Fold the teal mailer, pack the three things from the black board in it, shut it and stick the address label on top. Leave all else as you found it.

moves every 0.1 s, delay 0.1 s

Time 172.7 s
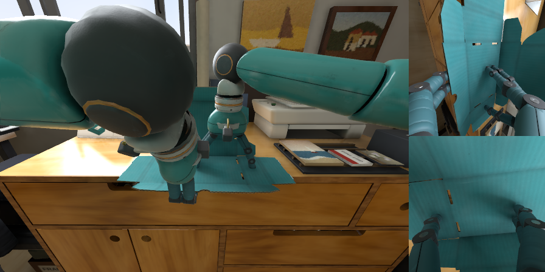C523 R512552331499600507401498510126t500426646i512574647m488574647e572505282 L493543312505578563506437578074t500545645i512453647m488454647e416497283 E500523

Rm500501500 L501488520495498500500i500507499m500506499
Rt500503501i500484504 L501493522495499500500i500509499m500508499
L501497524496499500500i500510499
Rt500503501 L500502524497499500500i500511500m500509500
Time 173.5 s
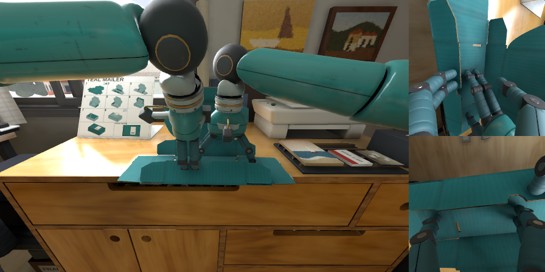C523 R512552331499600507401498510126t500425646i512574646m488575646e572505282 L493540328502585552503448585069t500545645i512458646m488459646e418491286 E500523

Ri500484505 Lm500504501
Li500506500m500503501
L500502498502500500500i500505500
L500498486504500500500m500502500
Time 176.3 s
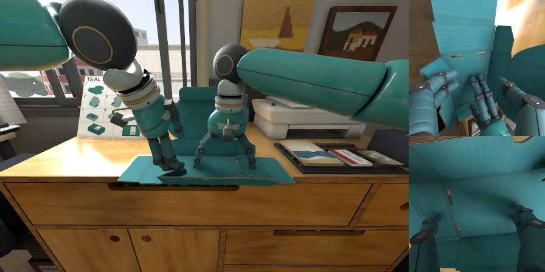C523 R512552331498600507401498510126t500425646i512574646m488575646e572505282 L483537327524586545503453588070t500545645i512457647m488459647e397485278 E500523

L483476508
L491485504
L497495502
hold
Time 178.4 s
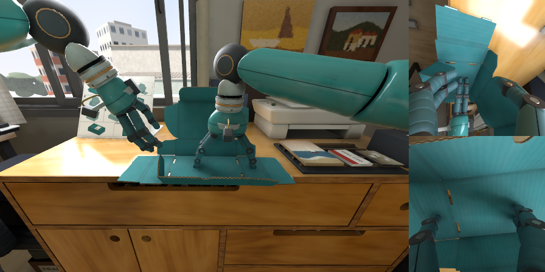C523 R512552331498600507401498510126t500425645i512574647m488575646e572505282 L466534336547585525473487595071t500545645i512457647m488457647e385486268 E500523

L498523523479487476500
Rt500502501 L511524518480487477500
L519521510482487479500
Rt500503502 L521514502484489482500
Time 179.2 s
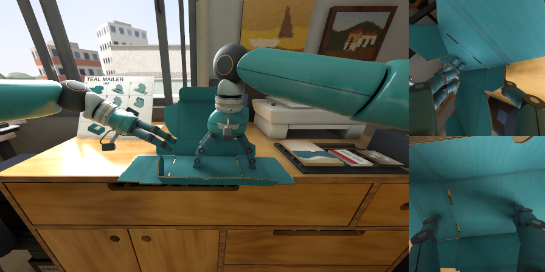C523 R512552331498600507401498510126t500425646i512574647m488575646e572505282 L472544340581558510457547577071t500545645i512457647m488457647e393503267 E500523

L515488483493502492500t500498500
L521490489493502492500
L526494496495502494500t500497500
L527499503497501497500e515503511
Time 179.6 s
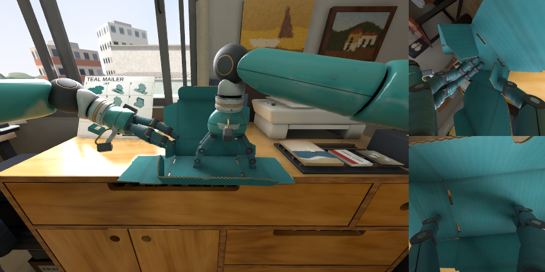C523 R512552331498600507401498510126t500425646i512574647m488575646e572505282 L479538332587548503465560572072t500546645i512457647m488457647e393506266 E500523

L525503509t500497500e517501513
L520505512t500498500e517502512
L512504509e512502508
Le504501503
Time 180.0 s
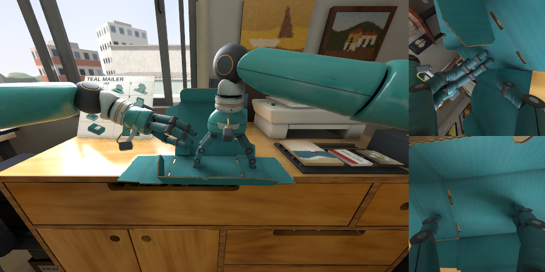C523 R512552331498600507401498510126t500425646i512574647m488575646e572505282 L488538335588547501466562571069t500543645i512457647m488457647e399506270 E500523

L494494497
L488485492t500501500
L483477492501501500500
L480475493503502500500t500502500
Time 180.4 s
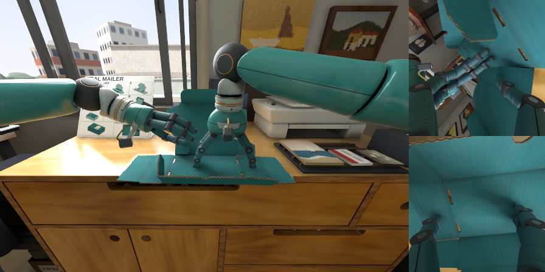C523 R512552331498600507401498510126t500425646i512574647m488575646e572505282 L486534333588547501466561571068t500542645i512457647m488457647e395504269 E500523

L472488495511508503500
L464506495520516507500e487493492
Rt500504501 L465519496525519508500e491497493
L470526497527520508500e494502493
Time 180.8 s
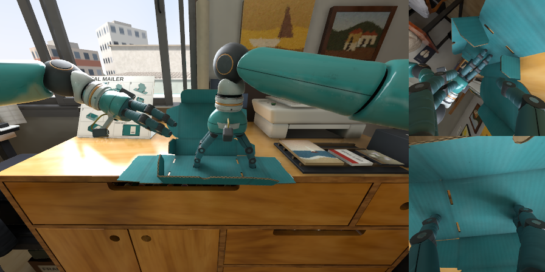C523 R512552331498600507401498510126t500425646i512574647m488575646e572505282 L472532331585553498475542587070t500544645i512457647m488457647e389501265 E500523

L485536498527520509500e502508497
Rt500504502 L500540499526520509500e508512501
L506529500518514506500e508510502
Rt500505502 L503514500508506503500e503505500
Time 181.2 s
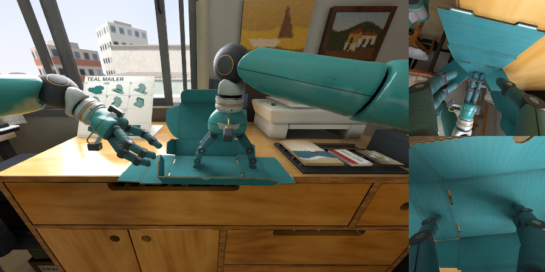C523 R512552331498600507401498510126t500425645i512574647m488575646e572505282 L468547330577563497501504600070t500544645i512457647m488457647e390505264 E500523

Rt500505502 L500503501e501500500
hold
hold
hold
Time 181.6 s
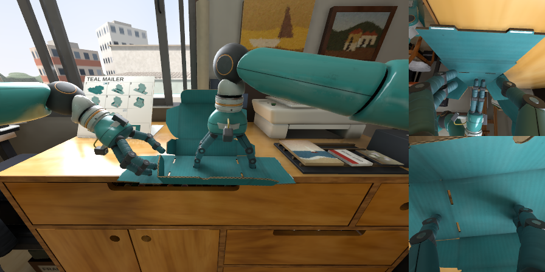C523 R513552331499600507401498510126t500426646i512574647m488575646e572505282 L468549330576564498503500600070t500544645i512457647m488457647e391505264 E500523

Lt500502500i500498500m500498500
Rt500505502 Lt500515500i500485500m500485500
Ri500485504 Lt500536495i500466496m500466496
Lt500549485i500450486m500450486
Lt500542482i500454482m500454482
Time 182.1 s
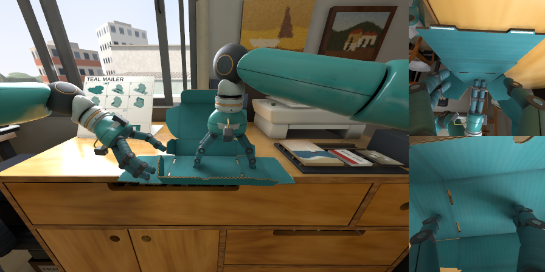C523 R513552331499600507401498510126t500426646i512574646m488575646e572505282 L468549330576564498503500600126t500575642i512427644m488427644e391505264 E500523

Rt500506503 Lt500526485i500470484m500470484
Lt500513491m500487491
Lt500507493
Ri500484505 Lt500505495
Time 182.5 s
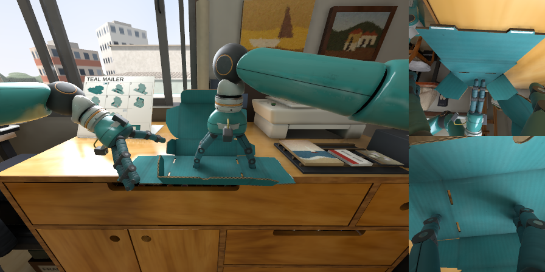C523 R513552331499600507401498510126t500426646i512574646m488575646e572505282 L468549330576564498503500600126t500600628i512398629m488398629e391505264 E500523

L505503501501501500500t500490508i500505503m500505503
Rt500505501 L520514501503503500500i500513508m500513508
R502511497500499498500t500504501 L532521502504504500500t500488510i500513508
R502511496505499498500 L527515501t500486510i500512508m500512507
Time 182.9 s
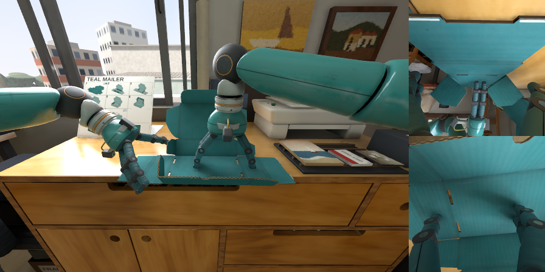C523 R513552331499600507401498510126t500426646i512574646m488575646e572505282 L475554330577564497507497600126t500591635i512408635m488408635e396509266 E500523

R502510495510499498500t500504501 L513503501501501500500t500486509i500510507m500510507
R502511495512499498500i500484506 L504497501t500491505i500513508m500512508
R501511495512499497500t500503501 L502495500t500498500i500501500m500501500
R501511495512499497500 L503493500t500489505i500507503m500508503
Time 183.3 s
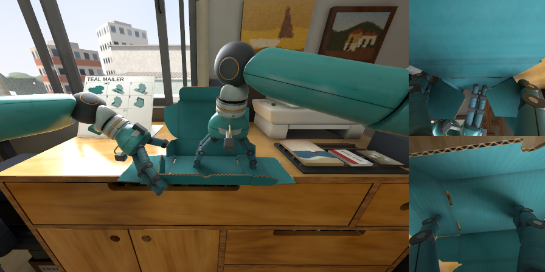C523 R513551330499597523401497510126t500425645i512574647m488575646e576507280 L478554330576564497507496600126t500581642i512419642m488415641e398509267 E500523

R501512495512500497500 L504492500t500476508i500515505m500515505
R502512496510500496500 L504492500499499500500t500467509i500523507m500522508
R502513497507500496500t500504502 L506492500498499500500m500520506
R502513498503500497500 L507493500498499500500t500472504i500522507m500522508
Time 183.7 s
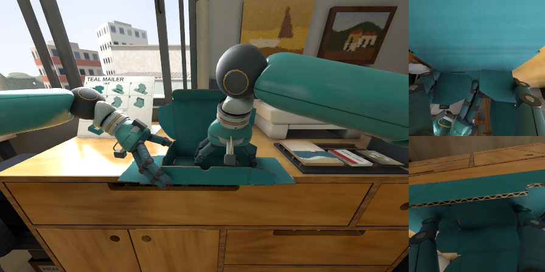C523 R512551330499591542401495509126t500425645i512573647m488575646e581510276 L479551330576565498505497600120t500567647i512429646m488430646e397508268 E500523

Rt500505502 L508492499498499499500t500480503i500517506m500511505
Ri500486504 L508491499t500489502i500512505m500505503
Ri500487503 L508491499499500499500t500495501i500508503m500501501
L508491500499499499500t500498500i500506502m500499500
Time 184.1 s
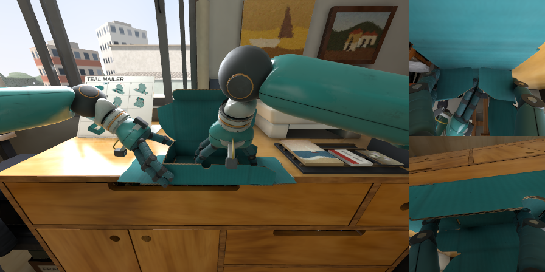C523 R513551329498590544400494508126t500424645i512572648m488575646e582511276 L479550330576565497504499600121t500567647i512429647m488429647e397508268 E500523

Ri500488503 Lt500499501i500503502m500497500
Lt500499501i500501501m500498500
Ri500488504 L504497501t500500501i500499500
Ri500488504 Lt500499500
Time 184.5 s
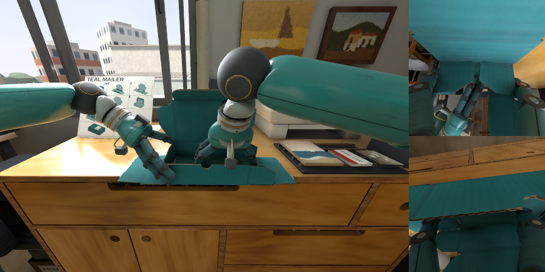C523 R513551330499590544400495508126t500424645i512573647m488575646e582511276 L480548330576565498503500600126t500571646i512428648m488423645e397507268 E500523

Ri500489504 Lt500499500i500499499m500501500
Rt500506503 L503500500t500499500
R501512499
Li500499499
R503507498t500510500i500489500m500491500 Lt500492503i500505502m500506503
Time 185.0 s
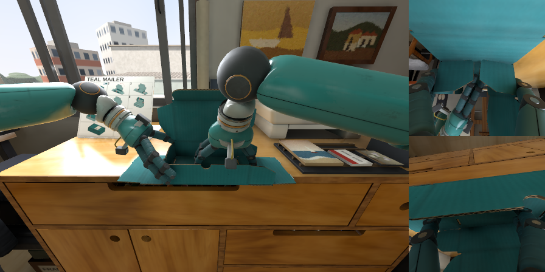C523 R513551330499590543400495508126t500425646i512573647m488575646e582511276 L481548330577564498503500600126t500572645i512427646m488423645e397507268 E500523

R508497495t500512500i500488500m500487501 Lt500480505i500515505m500515505
R507479493504497501500m500488500 Lt500467505i500526506m500525507
R500458494514490508500t500508499i500488500m500489500 Lt500466504i500529506m500527507
R504451501521485513500t500506499i500489499m500489499 Lt500466502i500532506m500527507
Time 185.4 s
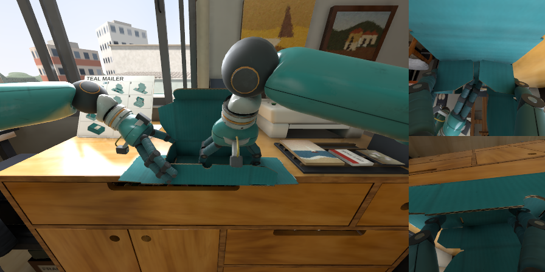C523 R515547328498589545400495507110t500436646i512563647m488563647e585509275 L481548330577564498503500600122t500567647i512429647m488427646e397507268 E500523

R523458515523484515500t500506500i500489500m500489500 Li500533505m500525506
R533469525519486513500t500506500i500488500m500488500 Lm500524506
R529480529513490509500t500507500i500487500m500488500e540486477 L499504500t500467502i500533505m500523506
R520489530507495505500t500508500i500488500m500488500 L499505500
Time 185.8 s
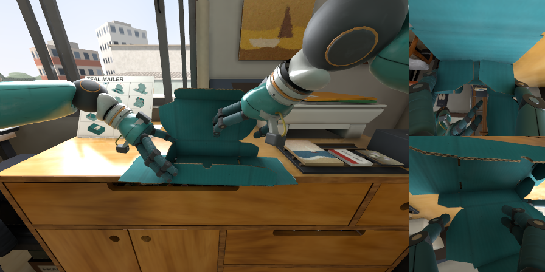C523 R523527335468566568405476479088t500444646i512549647m488548647e609504264 L481547330576565497504500600119t500566647i512430648m488429647e397507268 E500523

R512496529503498502500t500508500i500488500m500488500 L499506500
R507500527t500509500i500488500m500488500
R506504527t500509500i500488500m500488500 Li500534505m500521505
R504507527t500509500i500488500m500488500
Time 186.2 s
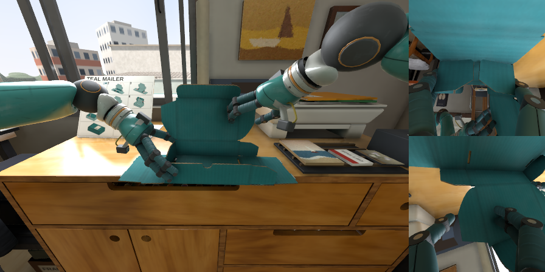C523 R528525347464562570407475474066t500453646i512535647m488539647e610501265 L481547330577564497503501600119t500566646i512430648m488429647e397507269 E500523

R501509525t500509500i500488500m500488500
R499510521t500511500i500488500m500487500 Li500536505m500520505
R498510518t500512499i500495500m500487499
R497505505t500513500i500494500
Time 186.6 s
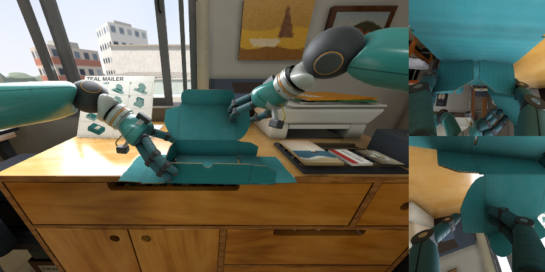C523 R528527357464562570407474474043t500465646i512524647m488526647e606501268 L481548330577564497503501600119t500566646i512431648m488430647e397507269 E500523

R497495487t500500499i500494500m500494500 Li500536505m500518505
R499490473498500500500m500495500 L499503498
R503493468495500500500t500507498i500495498m500496499 L498503496t500467503i500538505e496498498
R518500471487499502500t500522494i500489495m500488495e518495486 L497504496501500500500
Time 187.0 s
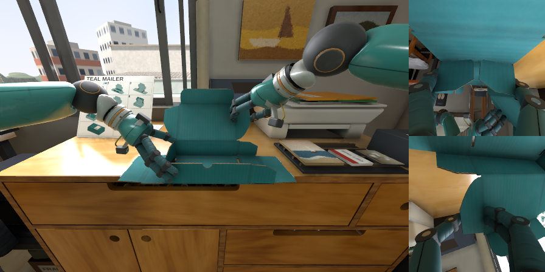C523 R528525350464563569407474475036t500466645i512519647m488519647e610500265 L481548330577564498503501600119t500567646i512431648m488430647e396507268 E500523

R540508478476497505500t500533488i500481491m500481491e524491482 L496504496m500517505
R551517489470496507500t500531487i500479491m500479491e520486487 L496504496
R551523502468496507500t500519492i500484494m500484494e506488500 L497504497500499501500i500539505m500516505
R537526512471496507500t500488509i500513507m500514507 L497504498
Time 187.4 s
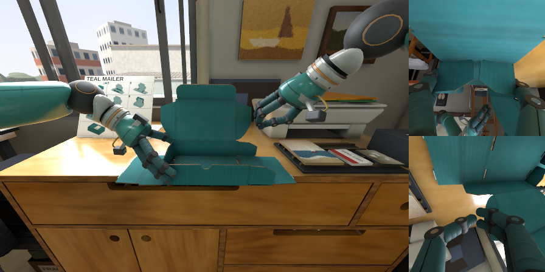C523 R545530342456580542410459483000t500496636i512503640m488503640e617495261 L480547328577564498502500600119t500567646i512431648m488429647e395506267 E500523

R515519509483498504500t500486509
R502507503495499501500t500486507m500514505 Li500541505m500515505
Rt500493503
hold
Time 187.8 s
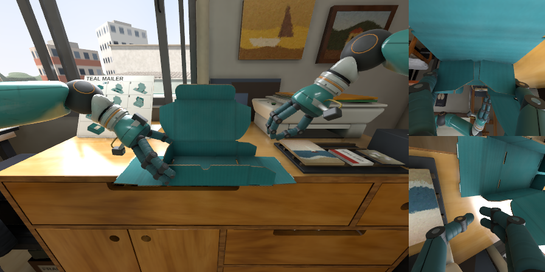C523 R552537345450584523413452489015t500483645i512515647m488516646e613496264 L480547328577564499502500600120t500567646i512431648m488429647e394506267 E500523

hold
R500500500500500500500i500501500 L500500500m500515504
R500500500
hold
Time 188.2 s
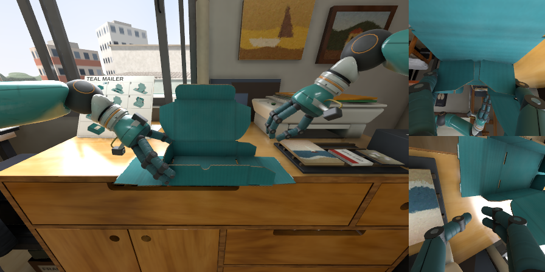C523 R552536345451584523413452489018t500482646i512517647m488517646e613496264 L480547328576564498502500600119t500566646i512431648m488429647e394506267 E500523

hold
hold
R498514508492499502500 L499505500m500512504
R496528516484498504500 L498506499501500499500
R496525513486498503500 L498507499
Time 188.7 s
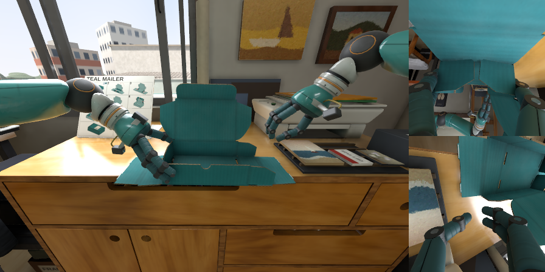C523 R552539346450584519414450491018t500482646i512517647m488517646e611496266 L480547328576565499502500600119t500567646i512431648m488430647e394506267 E500523

R498510505
L498503499
hold
hold
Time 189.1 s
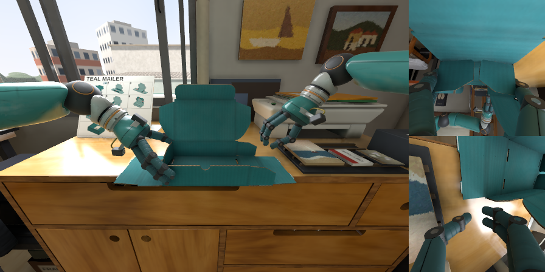C523 R550545349447584508415447495018t500482646i512517647m488517646e603497272 L480548328577564499502500600120t500567646i512431648m488428647e394507266 E500523

hold
R477505502
R458509502
R468507492
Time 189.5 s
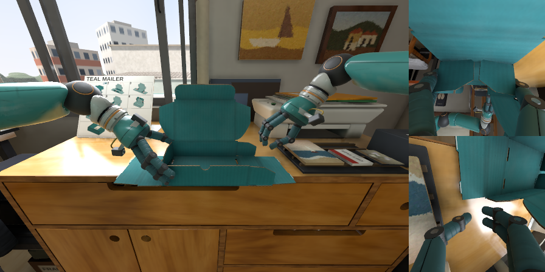C523 R547546349447584508415447496018t500482646i512517647m488517646e601498273 L480548328577564499502500600120t500567646i512431648m488428647e394507266 E500523

R489503479
R498502472
R494502471
R486502476499500500500
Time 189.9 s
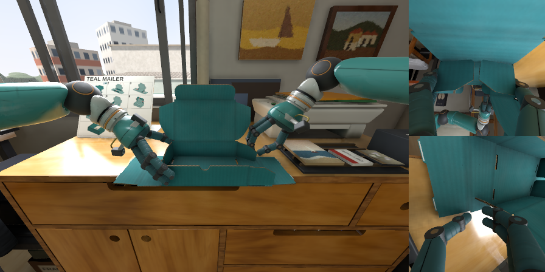C523 R538548340447584508415447496018t500482646i512517647m488517646e604502269 L480548328577564499502500600120t500567646i512431648m488428647e394507266 E500523

R479501482
R474501489
R472501494e490501507
R472502498i500507502
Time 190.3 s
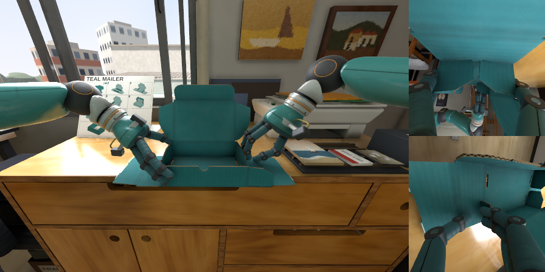C523 R530547334447585509415447497012t500482646i512510645m488512645e604503268 L479548328577564498502500600120t500566646i512430648m488428646e394507266 E500523

R473504501i500511503m500509503
R479505501i500513504m500514505 Lt500464503i500528505m500529507
R486504499i500516505m500519507
R496498496i500519506m500523508
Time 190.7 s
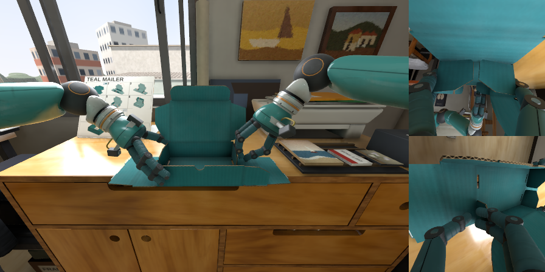C523 R526547335447584509415447497006t500482646i512506643m488503641e602503270 L477548328577564499501501600120t500566646i512430648m488428646e393507266 E500523

R505490492i500521506m500525508
R510481487i500520505m500525507
R515476480i500516504m500521505
R519484463i500499500m500516503
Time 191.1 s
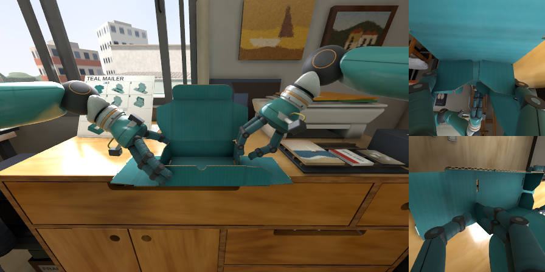C523 R529541330447584508415447496025t500482646i512526649m488522649e608500266 L479548328577564499501500600120t500566646i512430648m488428647e394507266 E500523

R522495449i500491498m500496499
R519508445i500489497m500488497
R514518454m500487497
R507523479
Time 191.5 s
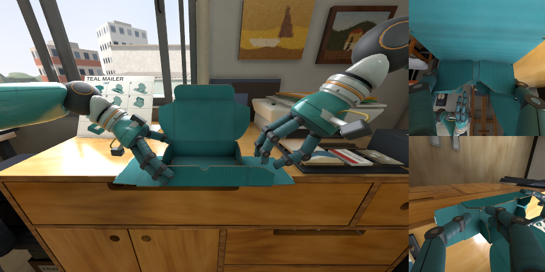C523 R537541309447585508415447496022t500482646i512519647m488523648e622500251 L479548328577564499502500600120t500566646i512430648m488429647e394507266 E500523

R500521506i500498500m500496499
R497514522
R497505527
R493501526
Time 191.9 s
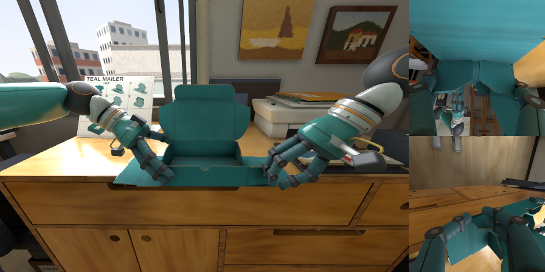C523 R538548312447584508415447496019t500482646i512517647m488518647e619503253 L480548328577564499502500600120t500566646i512430648m488429647e394507266 E500523

R486501523
R480501518
R476501513
R475501506
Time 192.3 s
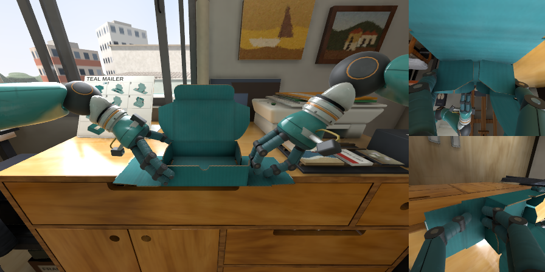C523 R532548321447585507415447496016t500482646i512516647m488513645e611505261 L479548328577564499501500600120t500566646i512430648m488429647e394507266 E500523

R474502501m500507502 L504503498500501500500
R477503498i500509502m500511503
R480505496i500514504m500515504
R483505496i500519506m500518505
